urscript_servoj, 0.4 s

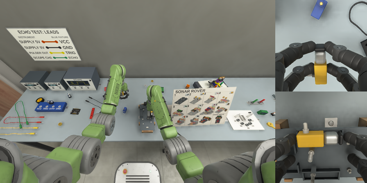R joints -14 -7 49 59 136 126 -31, 497 -93 855, 0 2 -100, -100 -1 0, 66, tips 18 -41 147, 18 40 148, -18 50 147, -18 -50 147. L joints -9 31 11 69 124 143 49, 600 118 922, 0 0 -100, -11 99 0, 10, tips 18 11 146, 18 -15 146, -18 -15 146, -18 14 146. Torso joints 763. Base. Head 0 52. Camera 110 0 1603, 62 0 -79, 0 -100 0
servoj([-0.2376, -0.1190, 0.8581, 1.0296, 2.3795, 2.2015, -0.5441]) # right
rq_move(123) # right
set_thumb([0.018, -0.041, 0.147]) # right
set_index([0.018, 0.040, 0.148]) # right
set_middle([-0.018, 0.050, 0.147]) # right
set_ring([-0.018, -0.050, 0.147]) # right
servoj([-0.1534, 0.5375, 0.1879, 1.2003, 2.1638, 2.4911, 0.8597]) # left
rq_move(235) # left
set_thumb([0.018, 0.011, 0.146]) # left
set_index([0.018, -0.015, 0.146]) # left
set_middle([-0.018, -0.015, 0.146]) # left
set_ring([-0.018, 0.014, 0.146]) # left
set_torso([0.763])
set_base([0.000, 0.000, 0.0000])
set_head([-0.0002, 0.9023])

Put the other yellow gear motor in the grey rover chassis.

servoj([-0.2385, -0.1487, 0.9594, 1.0403, 2.2945, 2.2965, -0.6309]) # right
rq_move(84) # right
set_thumb([0.018, -0.050, 0.147]) # right
set_index([0.018, 0.050, 0.147]) # right
set_middle([-0.018, 0.050, 0.146]) # right
set_ring([-0.018, -0.050, 0.146]) # right
servoj([-0.3182, 0.2445, 0.3640, 1.4818, 1.8553, 2.5249, 0.7211]) # left
rq_move(255) # left
set_thumb([0.018, -0.006, 0.138]) # left
set_index([0.018, 0.009, 0.133]) # left
set_middle([-0.018, 0.008, 0.135]) # left
set_ring([-0.018, -0.008, 0.136]) # left
set_base([0.000, 0.000, -0.0001])
